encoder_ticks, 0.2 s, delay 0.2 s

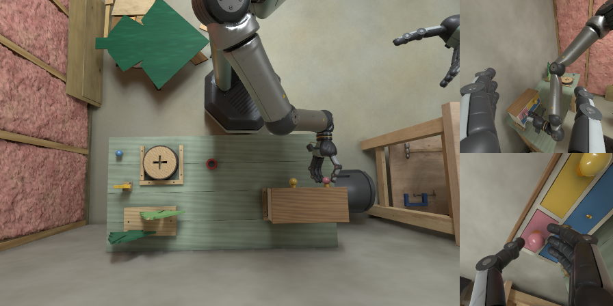R joints 56 10 -121 59 -12 -105 -65, 633 -227 149, 72 -69 0, -41 -43 -81, 38, tips 0 -29 145, 23 26 146, 0 27 146, -23 27 147. L joints 45 43 -24 105 -64 39 127, 498 54 558, -13 -99 -7, -94 14 -32, 126, tips 0 76 145, 23 -74 147, 0 -74 147, -23 -74 147. Torso joints 936. Base. Camera 376 -503 1190, -7 8 -99, 70 71 0
2684,2160,673,2724,1906,856,1303,38,0,-29,145,23,26,146,0,27,146,-23,27,147,2554,2533,1772,3246,1320,2493,3494,126,0,76,145,23,-74,147,0,-74,147,-23,-74,147,936,0,0,2048

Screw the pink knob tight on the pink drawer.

2666,2145,746,2687,1671,856,880,34,0,-25,145,23,24,146,0,24,146,-23,23,147,2555,2533,1772,3246,1319,2493,3495,126,0,76,145,23,-74,147,0,-74,147,-23,-74,147,936,0,0,2048
